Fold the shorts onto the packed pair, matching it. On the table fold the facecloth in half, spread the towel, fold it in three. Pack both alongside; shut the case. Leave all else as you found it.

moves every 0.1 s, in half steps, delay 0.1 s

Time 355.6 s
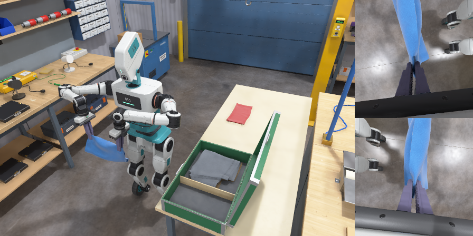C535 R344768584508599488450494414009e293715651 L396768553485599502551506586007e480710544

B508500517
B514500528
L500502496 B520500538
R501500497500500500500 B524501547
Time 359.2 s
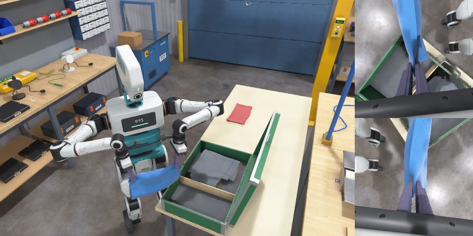C535 R424768491515599498534493406008e341715494 L482768511489599490466506594007e543710570

hold
hold
hold
hold
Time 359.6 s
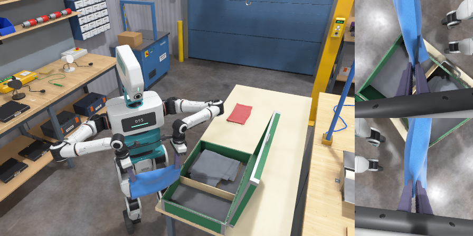C535 R424768491515599498534493406008e341715494 L482768511489599490466506594007e543710570

hold
hold
hold
hold
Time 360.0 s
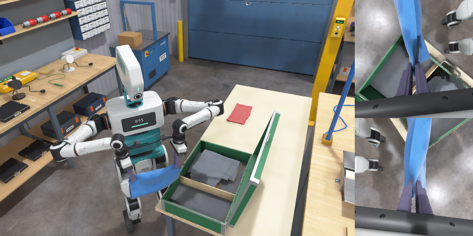C535 R424768491515599498534493406008e341715494 L482768511489599490466506594007e543710570

hold
hold
hold
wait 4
R500482500 L500484500
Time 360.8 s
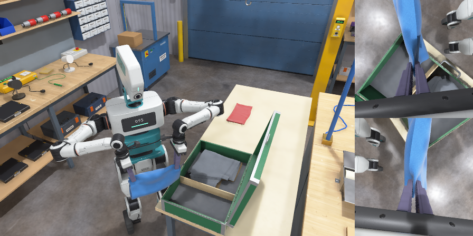C535 R424768491515599498534493406008e341715494 L482768511489599490466506594007e543710570

R500466500 L500466500
R500460500 L500458500
R500460500 L498460501
R500460500 L500460500
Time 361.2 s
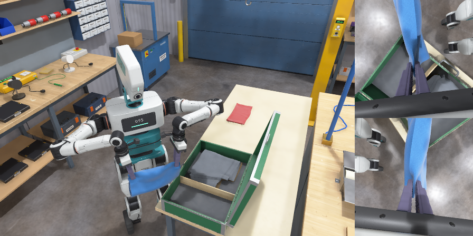C535 R425762491515599498534493406008e341713495 L482763511489599490466506594007e542707570

R500460500 L500460500
R500460500 L500460500
R501464502 L500462500
R500476500 L500478500
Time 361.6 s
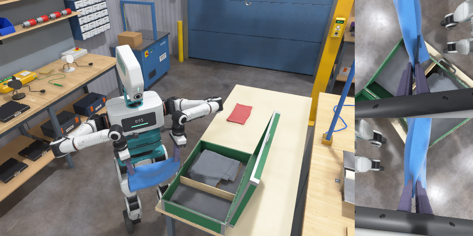C535 R424754491515599499534493406008e343709495 L481754511489599490466506594007e541704570

L500494500
L500500500
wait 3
R498500501
hold
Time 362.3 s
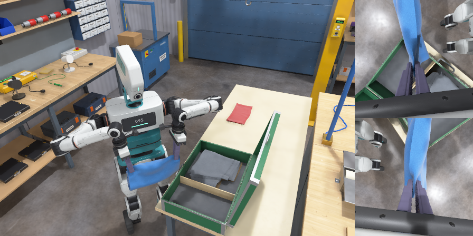C535 R425751491515599498534493406008e343708495 L482751511489599490466506594007e541703570

R499500503
hold
hold
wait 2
B504500505
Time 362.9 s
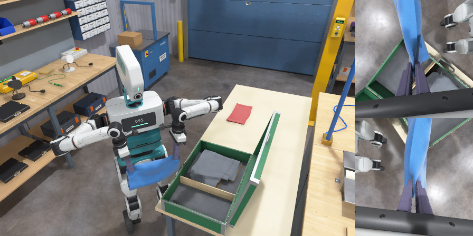C535 R424751491515599498534493406008e343708495 L482751511489599490466506594007e541703570

B516500519
B530501536
R506504493 L505504496 B537502545
B534501542
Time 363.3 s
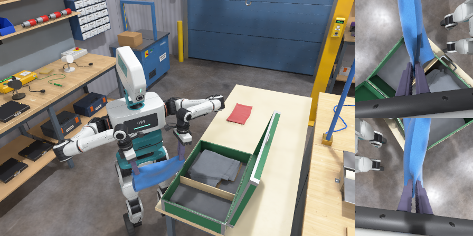C535 R435751484515599499541493409008e351708485 L491751509490599489459506591007e544703571

B522500527
hold
R493496505 L493496503
hold
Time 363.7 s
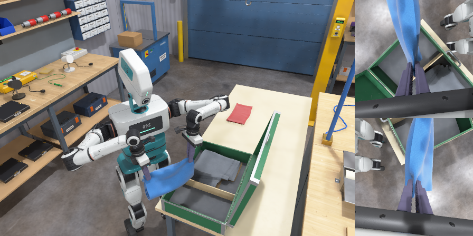C535 R446751478515599501547494412008e366708470 L500751506490599489453505588007e550703572

hold
hold
hold
L500498500
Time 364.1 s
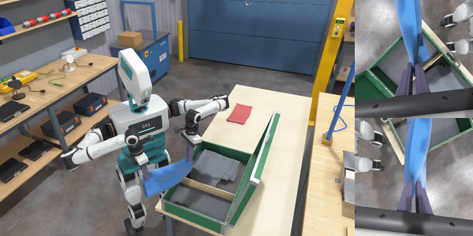C535 R446751479515599501547494412008e365708471 L499751506490599489453506588007e550703572

hold
hold
hold
hold
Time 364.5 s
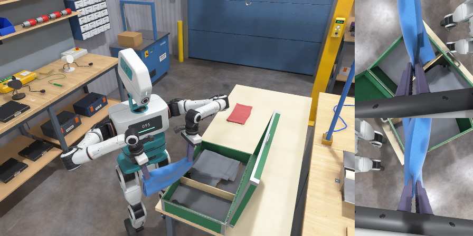C535 R446751479515599501547493412008e365708471 L500751506490599489453506588007e550703572

hold
hold
R514502507498508501500 L512502488499508498500
R526502515498518501500 L528502478497518497500
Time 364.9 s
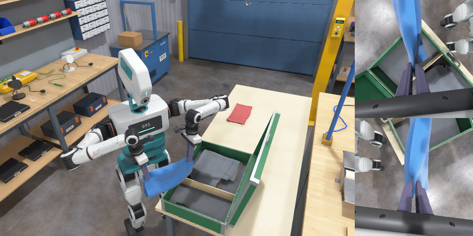C535 R446751479515599500546493411008e365708471 L500751506490599489454506589007e550703572

R532502519498522501500 L534504473497522497500
R532502519497522499500 L534504473497522497500
R531504517497524499500 L530502473497522497500
R531504517498524501500 L530502473497522497500
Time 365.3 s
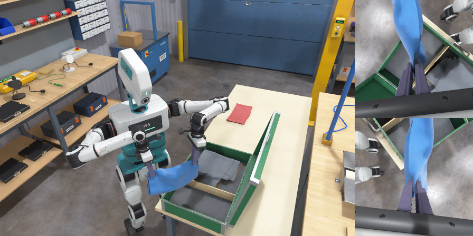C535 R453751483514599496531492405008e371705471 L507752500490599488469508595007e550705571

R532502519498524501500 L532502472497524497500
R532502519496524500500 L532504472497524497500
R529502518496526500500 L530504473497522497500
R529502518497526499500 L531502474496522495500
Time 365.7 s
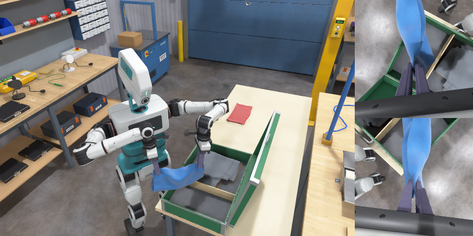C535 R460752487512599491514490402008e380702472 L513752494490599488486510598007e549707568

R531504517497524499500 L532502474496522495500
R531504517497524499500 L532504472497522497500
R529502518496524502500 L530504473497524497500
R529502518496524502500 L531502474497524497500
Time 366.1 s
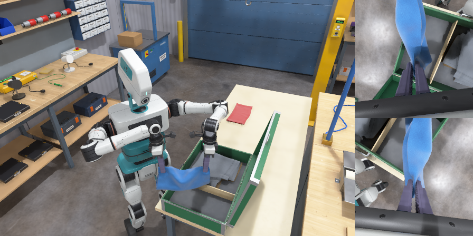C535 R466753491510599488496488401008e389699474 L520753488490599488503513599007e548708566

R530502520497524499500 L532502474495522498500
R532504519497524499500 L532502472495522498500
R531504517496522500500 L530504473496524495500
R529502518496522500500 L530504473496524495500
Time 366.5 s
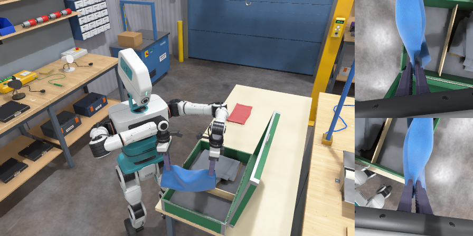C535 R473754495507598484479486403008e398697478 L527753482489598487520515597007e547709562

R529502518497524499500 L532502472497522497500
R529502518498524501500 L532502474497522497500
R529502518498524501500 L530504473496524495500
R527506517496522500500 L528506473496522495500
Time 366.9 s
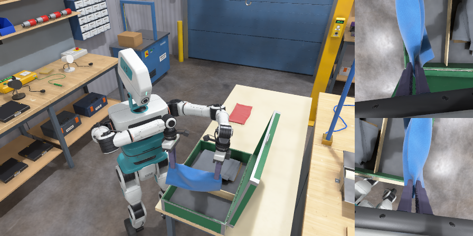C535 R480754499503598481463484409008e407695482 L534754476489598487537517591007e544710558

R514522507496514500500 L515520479495512498500
R501536493494506502500 L502536484494504500500
R495544487494502502500 L497544486494502502500
R493546488494500502500 L493544488494502502500
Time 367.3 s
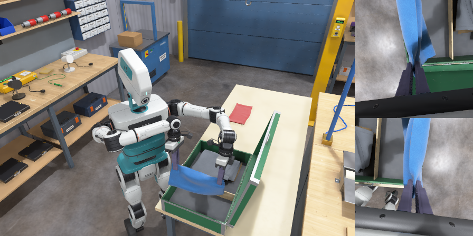C535 R482760499500597478455480413008e413695485 L536760472488598484544519588007e542712555

R492546486494500502500 L493546488494500502500
R493544488494500502500e503510497 L493546488493500503500
R493544488494500502500 L495544487493500503500
R494542490494500502500 L495542489494500502500
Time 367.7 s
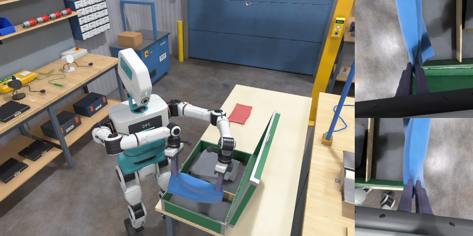C535 R480770497499597474456476413008e413699483 L535770469486597480544524587007e544718556

R494526492 L497526493
hold
hold
hold
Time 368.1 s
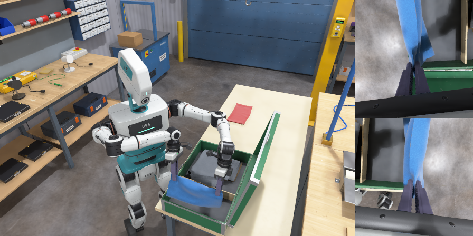C535 R480775495498596473456475414008e413701482 L534775468485597479543526586007e545721556

hold
R500500500499502503500
hold
L500500500498502501500
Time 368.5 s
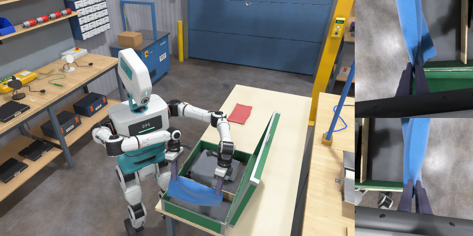C535 R480775495497596473456474414008e413701483 L534775468485597479543526586007e545721556

hold
hold
hold
hold
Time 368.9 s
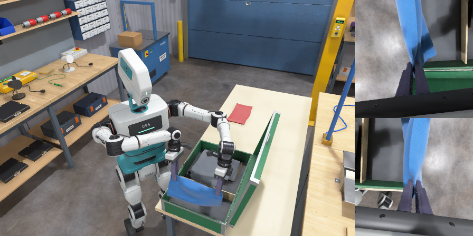C535 R480775495497596473456474414008e414701483 L534775468485596478544526586007e545721557

R494496485498500501500 L491496482496500502500
R485494469496500502500 L483494464493500503500
R480494463 L478494457491500504500
R481494465496502502500 L479494459489500505500
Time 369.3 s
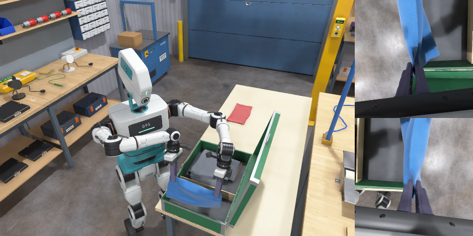C535 R478774491497596471457473414008e412701482 L532774463483596475543529585007e543721554

R484492466494502502500 L479492459489500505500
R484492466495500504500 L479492459491500504500
R483492464495500504500 L479492459489500505500
R483492464 L479494459489500505500
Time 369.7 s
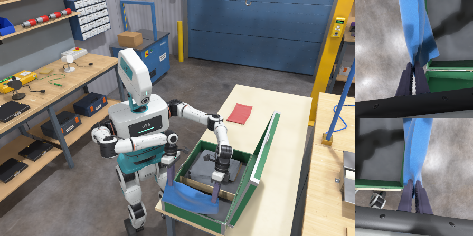C535 R474772484495595469457470415008e407700480 L527772454480593469542537583007e540721550

R484492466496500502500 L481492458489500505500
R481494465494500502500 L479492459489500505500
R481494465 L481492458489500505500
R484492466496502502500 L481492458491500504500
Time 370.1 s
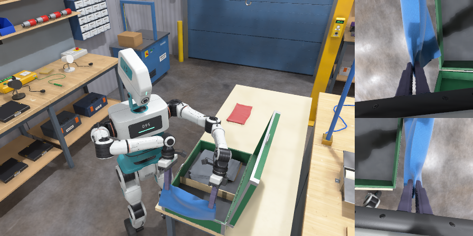C535 R470771476494594467457468416008e403700478 L522771445477590462541544580007e535722545

R484492466496502502500 L481492458491500504500
R484496467494500502500 L480496463491500504500
R489514479 L488514477493500503500
R495532493 L496532491
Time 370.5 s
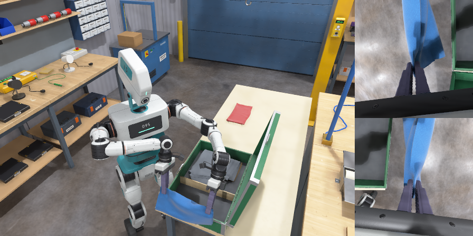C535 R467770469493593465457465417008e398699477 L518770437474587457540550577007e529722540

R500542500 L504542498
R501542502 L502542499
R501542502 L500542500
R500540500 L500540500
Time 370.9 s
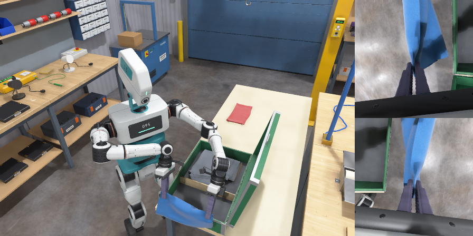C535 R466779469493593464457465417008e399703475 L518779436474586457540551577007e530727540

R500542500 L500542500
R500542500 L500542500
R498542501 L500542500
R500536500 L502538499
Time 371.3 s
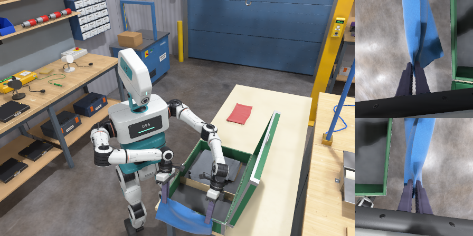C535 R466788468493593464457465417008e400708474 L518788437474586457540550577007e530732541

R500522500 L500524500
hold
R500500500
hold
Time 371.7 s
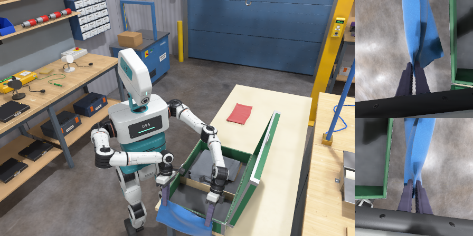C535 R466792468493593464457465417008e401710474 L518793437474586457539551577007e530734541

hold
hold
hold
hold
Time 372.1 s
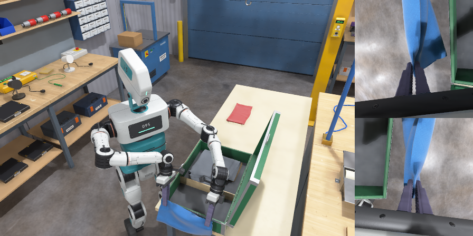C535 R466793468493593464457465417008e401711474 L518792437474586457539550577007e530734541

hold
hold
R504500509500500500500 L506500510502500499500
R507500517 L511500521
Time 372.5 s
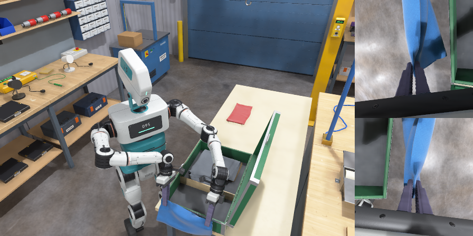C535 R466793469493593465457465417008e401711474 L518792437474586457540550577007e530734541

R508500520 L515500526502500499500
R509500522 L513502527502500499500
R511502521 L513502525502500499500e524492516
R510502520e516494508 L513502527504500498500
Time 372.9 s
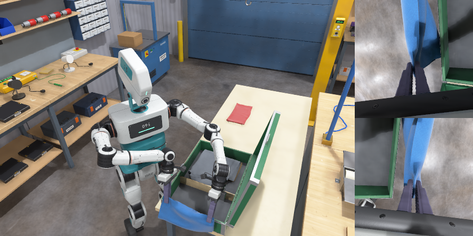C535 R469793473493593465457465416008e403711475 L521793442475588459540548578007e535734545

R510500520 L513498527
R508498520500500500500 L513500527502500499500
R508500520 L513502527504500498500
R510502520 L513500525
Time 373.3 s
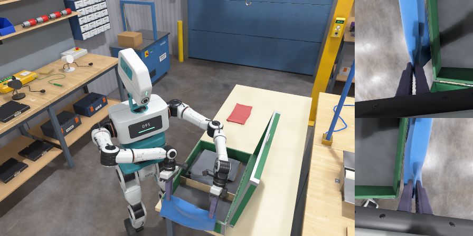C535 R471793478494593465457466416008e407710476 L524793448476589460540546579007e539733550

R511500521 L513500525502500499500
R510500520 L515502526504500498500
R510500520 L513500525
R508500520 L513500525504500498500
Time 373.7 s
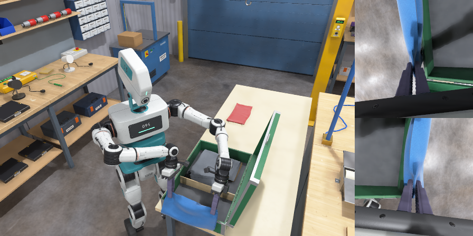C535 R473793482493593465457466416008e410710478 L527793454477590462541544580007e543732554

R509500522 L513500527504500498500
R511502521 L513500527504500498500
R510502520500500500500 L515500526
R510502520 L513502525504500498500
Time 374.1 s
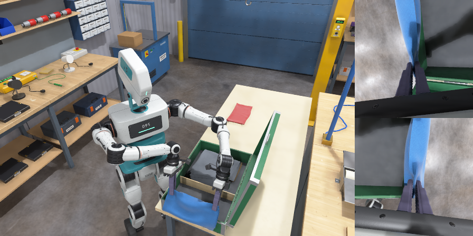C535 R475793486494593465457466416008e413710480 L530793459478591464541542581007e546732558

R508508518 L512508523
R507514517502500499500 L511514521504500498500
R508518514 L512520523506500498500
R508518514 L511520521506500498500
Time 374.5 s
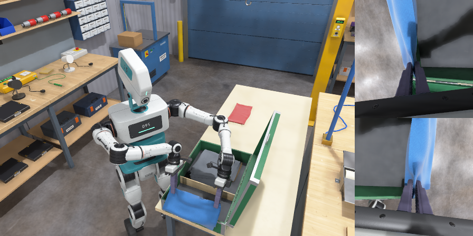C535 R477795490494594466457467416008e416712481 L532795464479592466542540582007e549732562

R508518514501500497500 L511518521506500498500
R508518514 L511518521
R506518515502500499500 L509518522504500498500
R506516515 L511518521504500498500
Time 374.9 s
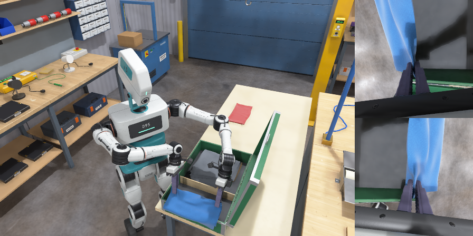C535 R479800493495594467457468415008e418714482 L535799469480593469542537583007e550733565

R506516515502500499500 L511518521506500498500
R507518512 L508516520
R505512507502500499500 L505510513
R502504504 L504504505502500499500
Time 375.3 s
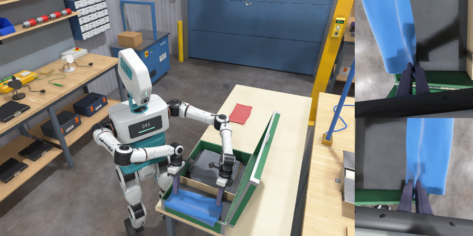C535 R480803496495595468457469415008e421717483 L537803473481594471543534584007e552734568

hold
hold
hold
hold
R502506506 L502508504
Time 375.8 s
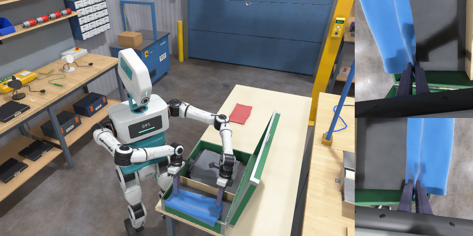C535 R480803496496595468457470415008e421717483 L537803474482594472543534584007e552734568

R505514511502500499500 L502514506
R508518514 L503518507502500499500
R508516514502502499500 L502518506
R506516515 L502518506504500498500
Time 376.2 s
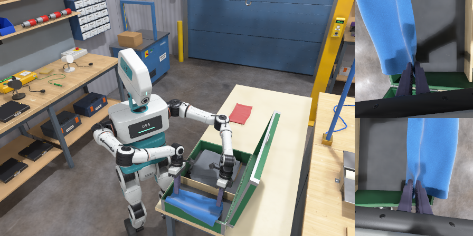C535 R482806499496595469457470415008e422719484 L538806475482594472543533584007e552735568

R506518515502500499500 L503518507
R508518514 L503518507
R508516514503500497500 L503518507501500497500
R505516513 L502516506
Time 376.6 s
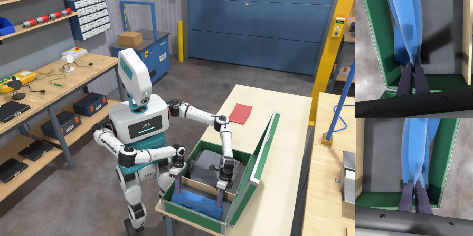C535 R483810502496595470456472415008e424721485 L538810476482595473543532585007e552737569

R504516509504500498500 L502514506504500498500
R506514508 L504514505
R506514508504500498500 L502516506504500498500
R504516509 L503516507504500498500
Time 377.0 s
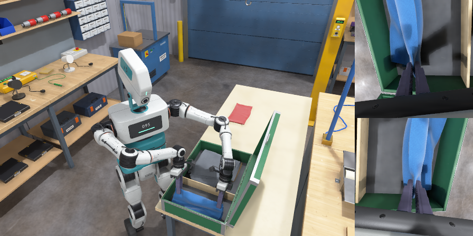C535 R484813504497596472456474414008e425723486 L539813477483595475543530585007e552738568

R504516509504500498500 L503514507504500498500
R505514511506500498500 L505516507503500497500
R505514511 L505516507505500496500
R506514510503502497500 L503514507506500498500
